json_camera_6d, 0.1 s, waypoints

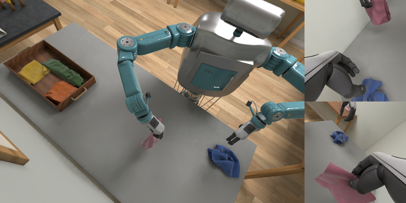R 10 145 794, -12 47 87, 81 56 -19, 1, tips 16 41 122, 21 56 125, 4 57 124. L 411 183 852, -12 47 87, 74 -54 40, 34, tips 15 -23 124, 21 -71 125, 4 -71 125. Base. Camera 1792, 12 -47 -87
{"right": {"position": [0.010, 0.145, 0.794], "rotation": [0.578, -0.684, 0.445, 0.807, 0.559, -0.191], "gripper": 0.001, "thumb": [0.016, 0.041, 0.122], "index": [0.021, 0.056, 0.125], "middle": [0.004, 0.057, 0.124]}, "left": {"position": [0.411, 0.183, 0.852], "rotation": [-0.661, -0.694, 0.286, 0.741, -0.541, 0.398], "gripper": 0.034, "thumb": [0.015, -0.023, 0.124], "index": [0.021, -0.071, 0.125], "middle": [0.004, -0.071, 0.125]}, "base": [0.000, 0.000, 0.000]}

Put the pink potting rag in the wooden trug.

{"right": {"position": [0.009, 0.145, 0.794], "rotation": [0.571, -0.689, 0.446, 0.812, 0.553, -0.186], "gripper": 0.000, "thumb": [0.016, 0.050, 0.119], "index": [0.021, 0.049, 0.122], "middle": [0.004, 0.055, 0.123]}, "left": {"position": [0.410, 0.183, 0.851], "rotation": [-0.661, -0.693, 0.287, 0.741, -0.542, 0.398], "gripper": 0.034, "thumb": [0.015, -0.022, 0.124], "index": [0.021, -0.071, 0.125], "middle": [0.004, -0.071, 0.125]}, "base": [-0.059, -0.160, 0.002]}
